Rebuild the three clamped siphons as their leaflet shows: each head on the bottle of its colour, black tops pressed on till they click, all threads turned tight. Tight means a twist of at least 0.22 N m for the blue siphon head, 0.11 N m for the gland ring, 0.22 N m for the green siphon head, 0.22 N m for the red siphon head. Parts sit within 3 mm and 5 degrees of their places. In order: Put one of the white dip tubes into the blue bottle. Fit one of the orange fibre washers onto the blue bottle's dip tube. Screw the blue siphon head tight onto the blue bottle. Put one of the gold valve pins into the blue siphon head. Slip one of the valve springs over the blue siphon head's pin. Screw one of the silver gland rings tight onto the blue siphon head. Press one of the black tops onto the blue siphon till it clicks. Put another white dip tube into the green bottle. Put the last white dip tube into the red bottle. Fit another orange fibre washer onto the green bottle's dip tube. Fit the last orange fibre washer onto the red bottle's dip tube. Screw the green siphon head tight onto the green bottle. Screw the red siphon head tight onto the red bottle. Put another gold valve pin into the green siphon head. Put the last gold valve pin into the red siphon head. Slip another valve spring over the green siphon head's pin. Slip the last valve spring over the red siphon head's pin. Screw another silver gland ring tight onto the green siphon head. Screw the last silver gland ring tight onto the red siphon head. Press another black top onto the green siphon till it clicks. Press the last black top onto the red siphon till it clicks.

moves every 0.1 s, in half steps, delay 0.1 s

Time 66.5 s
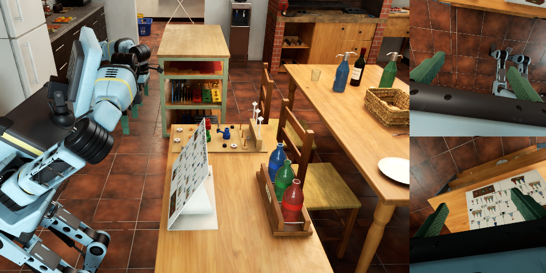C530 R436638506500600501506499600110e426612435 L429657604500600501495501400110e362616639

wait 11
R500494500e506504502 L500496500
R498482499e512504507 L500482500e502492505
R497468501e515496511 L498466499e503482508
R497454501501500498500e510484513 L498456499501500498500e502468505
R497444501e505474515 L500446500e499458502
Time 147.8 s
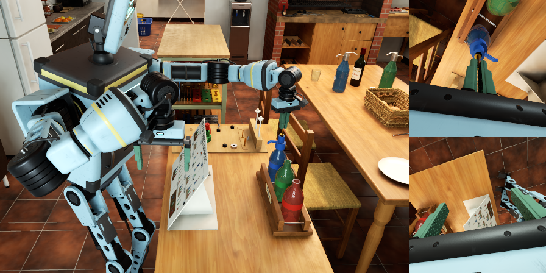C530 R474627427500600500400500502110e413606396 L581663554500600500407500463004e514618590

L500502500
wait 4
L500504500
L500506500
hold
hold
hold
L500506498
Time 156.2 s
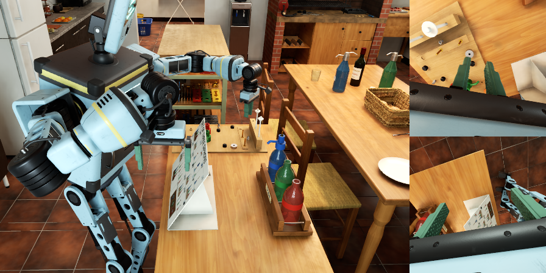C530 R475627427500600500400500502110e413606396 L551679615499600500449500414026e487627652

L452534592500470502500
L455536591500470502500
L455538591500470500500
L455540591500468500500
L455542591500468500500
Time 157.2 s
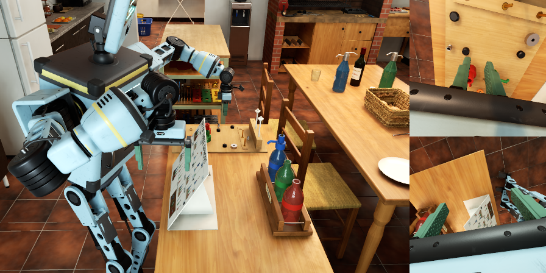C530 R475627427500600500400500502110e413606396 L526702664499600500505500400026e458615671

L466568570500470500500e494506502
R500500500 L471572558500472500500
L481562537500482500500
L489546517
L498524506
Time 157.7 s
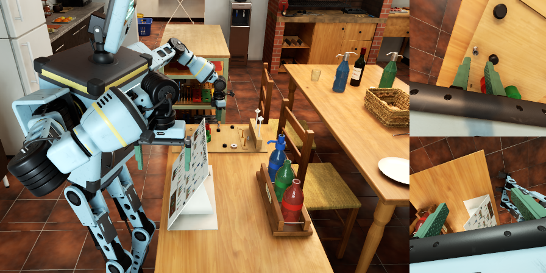C530 R475627427500600500400500502110e413605396 L518720679499600499527500404026e458618670

hold
hold
hold
L506514504
L511526507
L508530505
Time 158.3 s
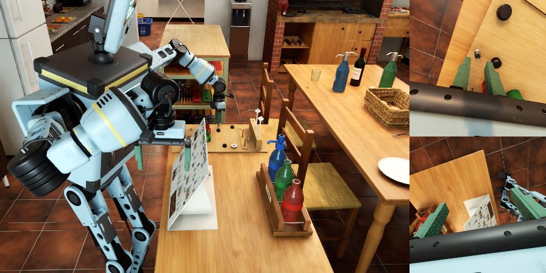C530 R474627427500600500400500502110e413605396 L518722680499600500527500404026e460619670

L504524502
hold
L500502502
hold
L498502500500498500474
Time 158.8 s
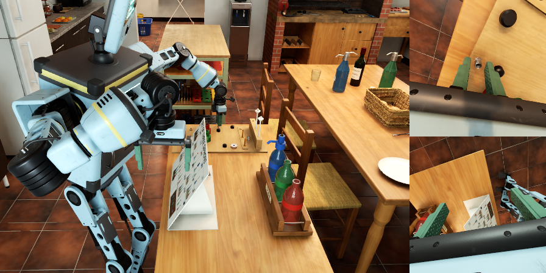C530 R475627427500600500400500502110e413605396 L520727681499600500527500404026e463622669

hold
L500500500
hold
hold
hold
L502472494
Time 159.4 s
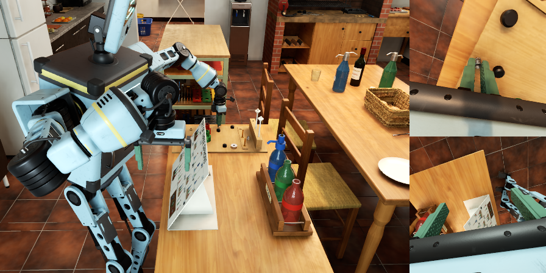C530 R475627427500600500400500502110e413605396 L519727681499600500528500404011e463622669

L507444485
L517426467
L526422446500498500500
L531426434500496500500
L536430429500496500500
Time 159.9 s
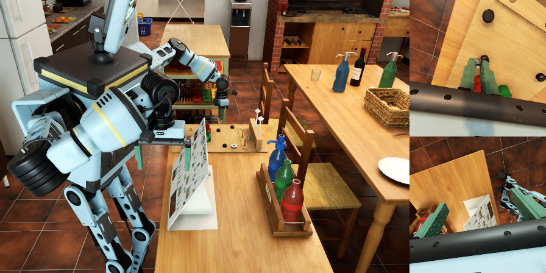C530 R474627427500600500400500502110e413605396 L524711672500600500529500404011e458617671

L538438423500496500500
L539444419500496502500
L539446417
L539448417500496500500
L541450413
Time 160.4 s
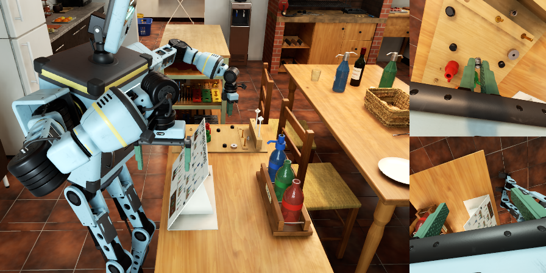C530 R475627427500600500400500502110e413605396 L533696653499600500532500405011e462618669

L541454415500496500500
L541454413500496500500
L541456415500496500500
L541458411
L543460411500496500500e564510453
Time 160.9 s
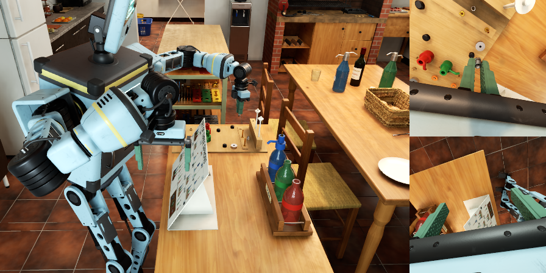C530 R475627427500600500400500502110e413605396 L545683629500600500536500407011e476624662

L543460411
L543460411500496500500
L541464411
L541466411500496500500
L543466409
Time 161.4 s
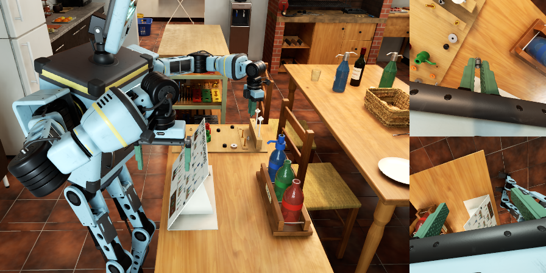C530 R475627427500600500400500502110e413606396 L556673605499600500539500408011e493626647

L543466409500496498500
L544468407500496498500
L544470407500496500500e546480407
L543472409
L544474407500496498500
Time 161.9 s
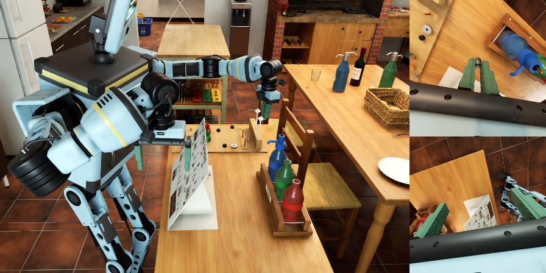C530 R475627427500600500400500502110e413606396 L568664580499600500542500409011e508624623

L544480407
L543484411500496498500
L534496430
L522508456
L512510479
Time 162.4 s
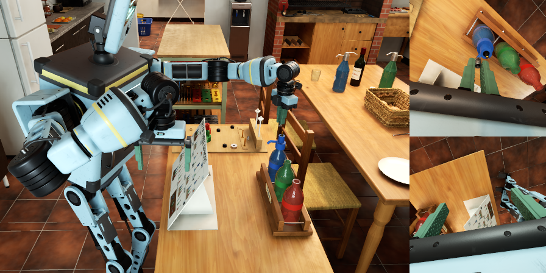C530 R475627427500600500400500502110e413606396 L579659556499600500545500411011e514618594

hold
hold
hold
hold
L500504500
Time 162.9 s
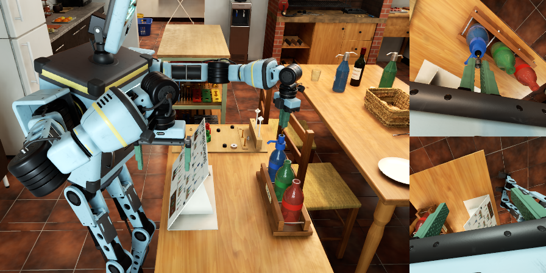C530 R475627427500600500400500502110e413606396 L581660553500600500545500411011e514617589

L502508500
L502510500
L500510500
L498510500
L500510500
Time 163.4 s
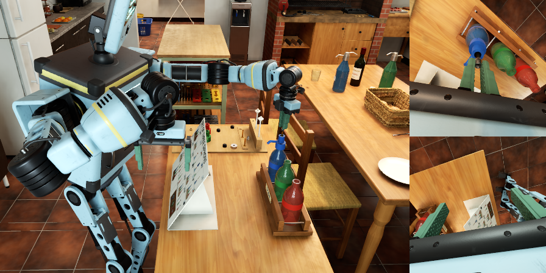C530 R475627427500600500400500502110e413606396 L581663553499600500545500411011e514618589

L500510500
L500510498
L500510500
L500510500
L500510500
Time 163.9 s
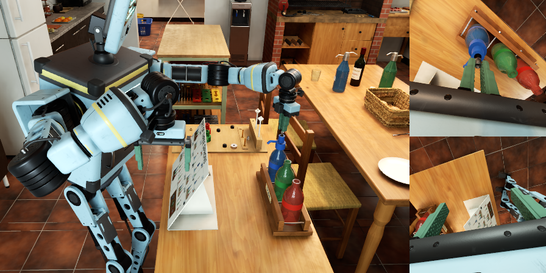C530 R475627427500600500400500502110e413606396 L581665553500600500545500411011e514620590

L500510500
L500510500
L500510500
L500510500
L500510500
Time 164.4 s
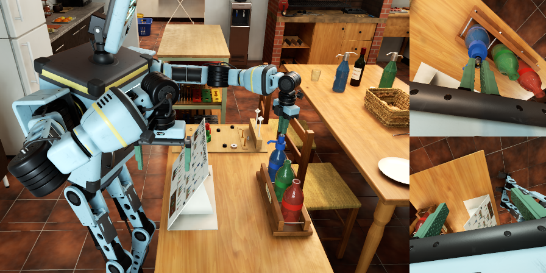C530 R475627427500600500400500502110e413606396 L581668553499600500545500411011e514621590

L500510500
L500510500
L500510500
L500510500
hold
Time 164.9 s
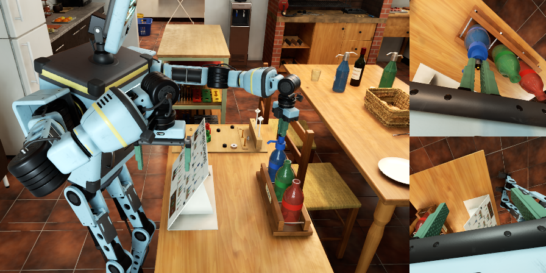C530 R475627427500600500400500502110e413606396 L581671553500600500545500411011e514623590

hold
hold
L500500500500500500512
hold
hold
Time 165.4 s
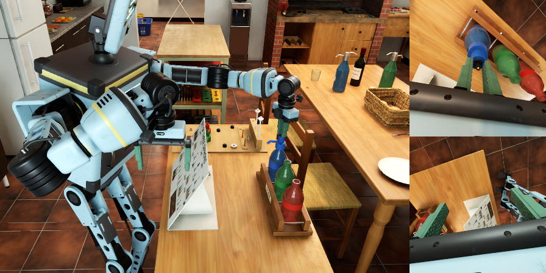C530 R475627427500600500400500502110e413606396 L581671553500600500545500411023e514623590

hold
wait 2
L500476500
L496452504
L480450520500496500500e500478544
L459464541500490500523
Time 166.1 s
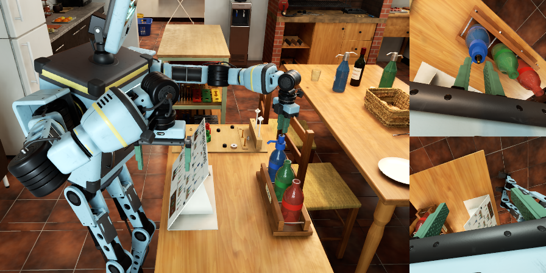C530 R475627427500600500400500502110e413606396 L579664555500600500546500411023e514620594

L441484561500486500500
L428498572500482502500
L422508576500478502500
L420512574500478502500
L420518576500478502500e451512604
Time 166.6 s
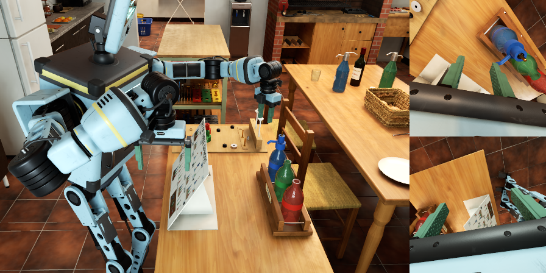C530 R475627427500600500400500502110e413606396 L563662571501600500559500419046e509624619

L422522576500478502500e444506600
L420524576500478502500e438502595
L420528576500478504500
L422528576500478504500
L422528576500478502500
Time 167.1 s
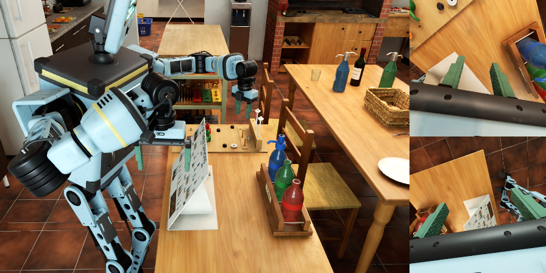C530 R475627427500600500400500502110e413606396 L542668591500600500574500433046e494626646

L422530574498478502500
L424532574498478502500
L424532572500478502500
L424534572500480502500
L426534572500480500500
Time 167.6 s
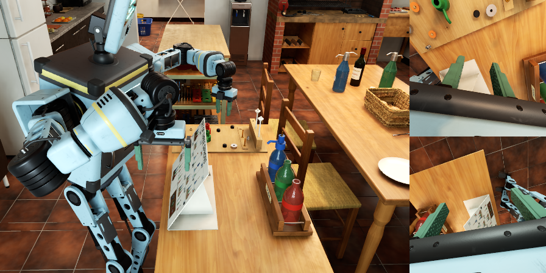C530 R475627427500600500400500502110e413606396 L518678613500600500587500451046e465618668

L426536572500478500500e405460530
L426536570500478502500e404462524
L426538568500478502500e406460517
L426542570500478502500e411460509
L428540568500480500500e415462503
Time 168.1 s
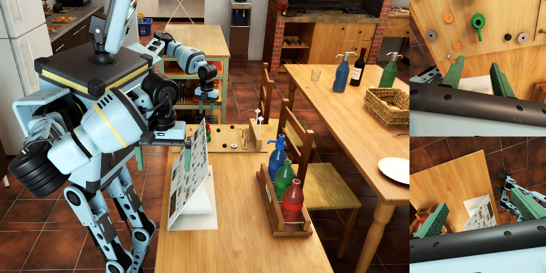C530 R475627427500600500400500502110e413606396 L500687631499600500595501468046e444609673

L430544569500480500500e424466498
L430546569500478500500e432470493
L430550569500478500500e441476491
L433552565500478500500e452482492
L435556563500478500500e462490493
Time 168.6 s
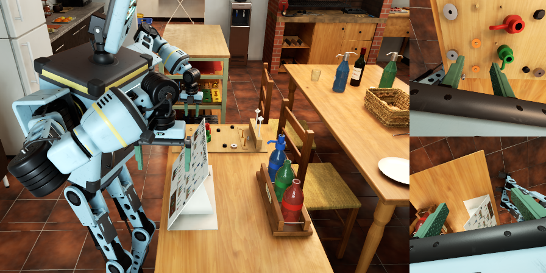C530 R475627427500600500400500502110e413606396 L480700650500600500599500488046e423600673

L439560561500478500500e474500496
L443568556500480500500e490510499
L452572548500482500500e500520504
L469562532500488500500e511524507
L485546515502494500500e515522507
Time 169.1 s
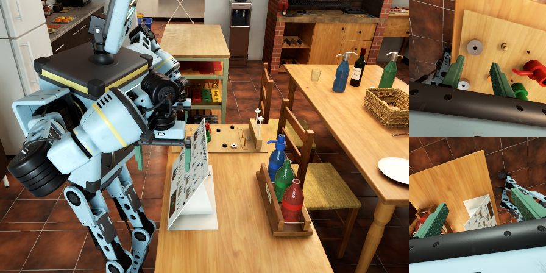C530 R475627427500600500400500502110e413606396 L465717665500600500600500506046e418601672

L496524504
hold
L500500500
hold
L500502500
L500514500
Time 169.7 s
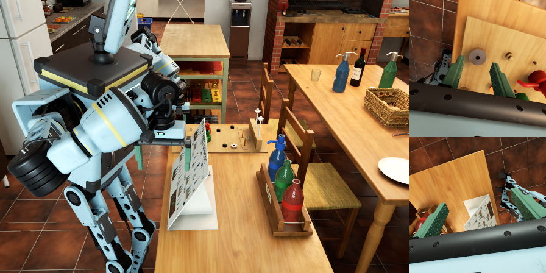C530 R475627427500600500400500502110e413606396 L463722666500600500600500507046e420604673

L500528500
L500532500
L500528500
L500522500
L500518500
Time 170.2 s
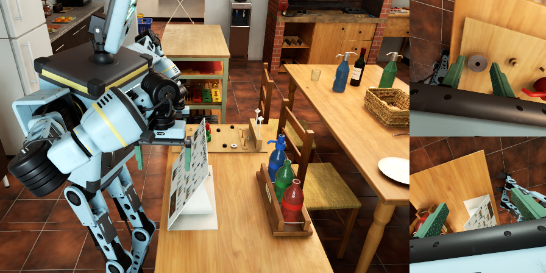C530 R475627427500600500400500502110e413606396 L463729666500600500600500507046e425609674

L500510500
hold
L500500500
L500500500498498500460
L500500500498498500460
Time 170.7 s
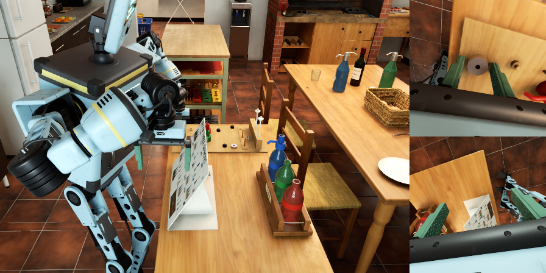C530 R475627427500600500400500502110e413606396 L464731666500600500600500507046e426609674

L500500500500500500461
hold
hold
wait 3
L506472495e480488496
L515442487e466474493
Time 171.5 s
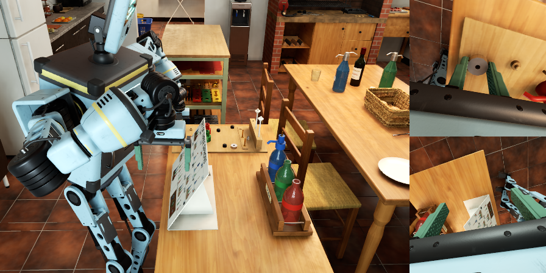C530 R475627427500600500400500502110e413606396 L464730666500600500600500508033e425608674

L528426470e472472494
L546426456e490480495
L559430445e506492498
L563438439500500502500e520502502
L567440435e534510505
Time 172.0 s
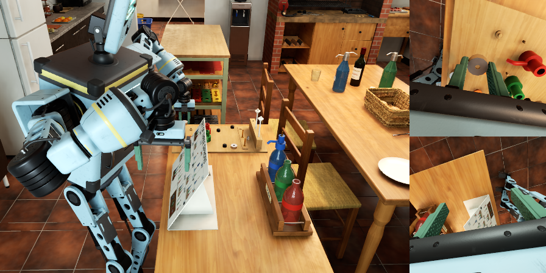C530 R475627427500600500400500502110e413606396 L475711655500600500600500508033e423604673

L565446435e544516506
L570450433e554522506
L572454432500502500500e564528503
L572454432e570532500
L572456432
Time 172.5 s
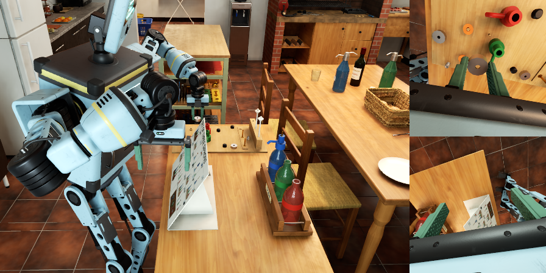C530 R475627427500600500400500502110e413606396 L494697637499600500600501507033e438611674

L574456432
L572462430500502500500
L572462430500506500500
L574462430500510500500
L574464430500508500500
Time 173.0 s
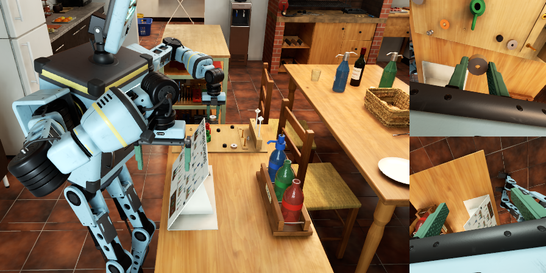C530 R475627427500600500400500502110e413606396 L512687619499600500600501506033e457617671

L574466430500506498500
L574466430
L576466428
L576468428502496500500e584508433
L576468426502494500500e580500426
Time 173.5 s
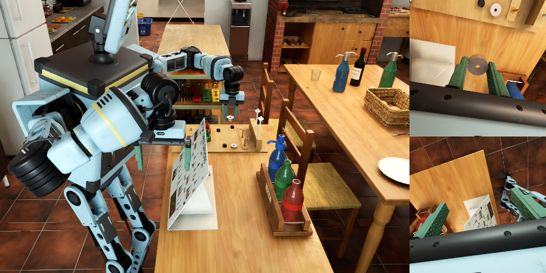C530 R475627427500600500400500502110e413606396 L533677600499600500600501501033e482624657

L576468426500490498500
L576472428500488498500
L578472428500484498500
L576472426500482498500
L572476430500474500500
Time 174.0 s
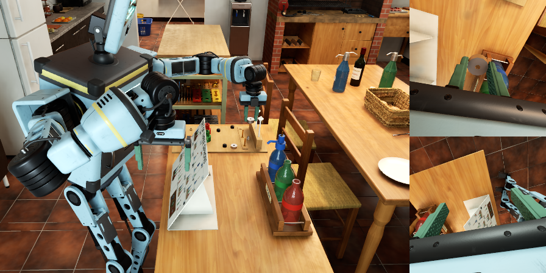C530 R475627427500600500400500502110e413606396 L556668578499600500599501513033e505623630

L570478433500468498500
L563484441500464498500e531482410
L559486445500462498500e525478412
L554490450500462498500
L550496456500462498500
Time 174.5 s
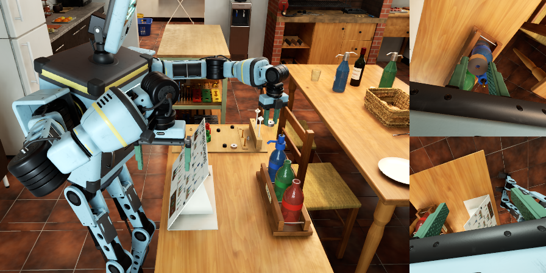C530 R475627427500600500400500502110e413605396 L572664563499600500592501540033e512620609

L543502463500468498500
L534508471500476498500
L519508484500486498500
hold
hold
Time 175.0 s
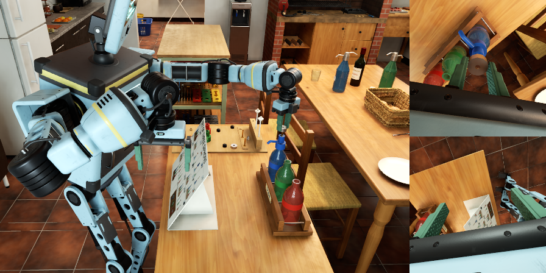C530 R475627427500600500400500502110e413606396 L581664553499600500579501562033e514618590

hold
hold
hold
L500512500
L500524500
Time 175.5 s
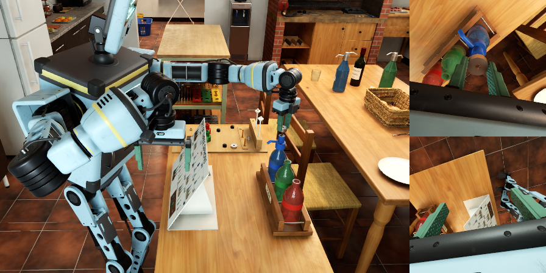C530 R475627427500600500400500502110e413606396 L581665554500600500579500562033e514618590

L500526500
L500518500
L500514500
L500514500
L500514500
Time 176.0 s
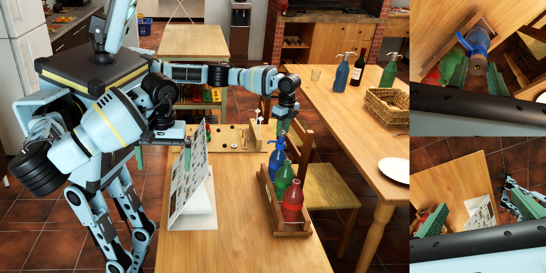C530 R475627427500600500400500502110e413606396 L581670554500600500579500562033e514621590

L500514500500508500500
L500510502500546500500
L500506502500586500500
L500506502502604500500
L502506502502602500500e500496500
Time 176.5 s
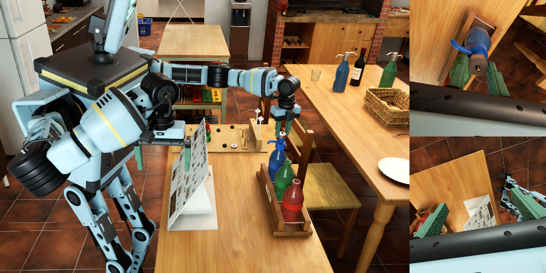C530 R475627427500600500400500502110e413606396 L581672554500600500599500514033e514622590

L502506502500566500500
hold
hold
hold
L502506502502546498500
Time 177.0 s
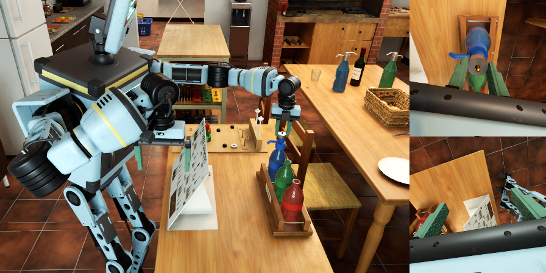C530 R474627427500600500400500502110e413606396 L581672554499600499599501485033e514621590

L502506504502592498500
L502506504500608498500
L502506504500608498500
L502506504500610498500e500496500
L502506502500610498500
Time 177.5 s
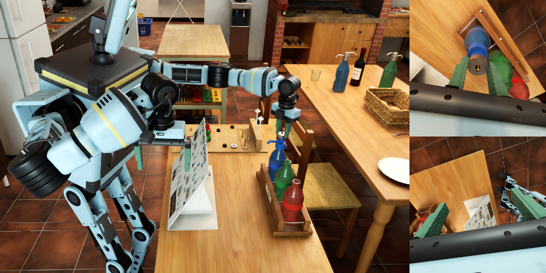C530 R474627427500600500400500502110e413606396 L581672554499600500555500417033e514621590

L502506502500610498500
L504506502500612498500
L504506502500610498500
L504506502500610498500
L504506502500610498500e500496502
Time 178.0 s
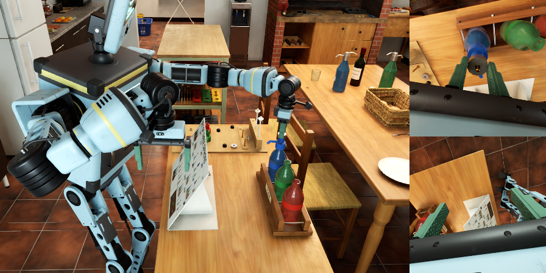C530 R474627427500600500400500502110e413606396 L581672553499600499448499414033e514621589

L504506502500610498500
L504506502500610498500
L504506502502610498500
L504506502500608498500
L504506502500610498500
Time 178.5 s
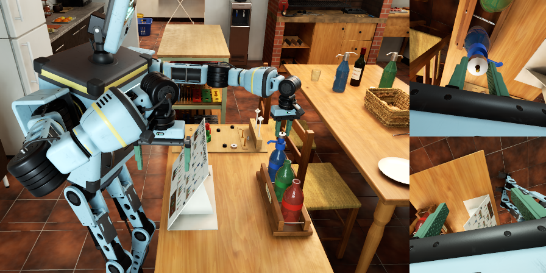C530 R474627427500600500400500502110e413605396 L581672553499600500401499490033e514620589

L504506502500610496500e501496508
L502506500500608496500
L502506500500608496500
L502506500500610498500
L502506500500612498500
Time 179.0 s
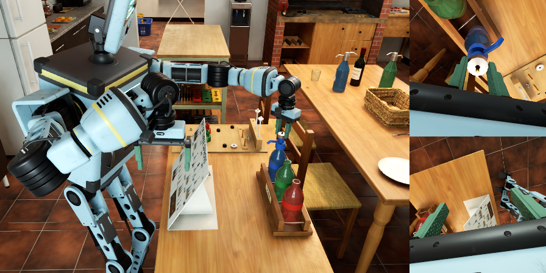C530 R475627427500600500400500502110e413606396 L581672553499600500439499579033e514620589

L502506500498610498500
L502506502498610500500e502498506
L502506502500602500500
L502506500500564500500
L502506500498524500500
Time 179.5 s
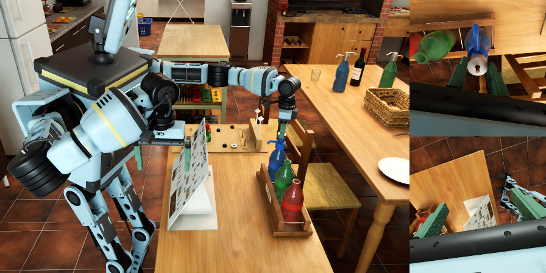C530 R474627427500600500400500502110e413606396 L581672553499600500530500595033e514620590

hold
hold
L502500500500500500500
hold
hold
hold
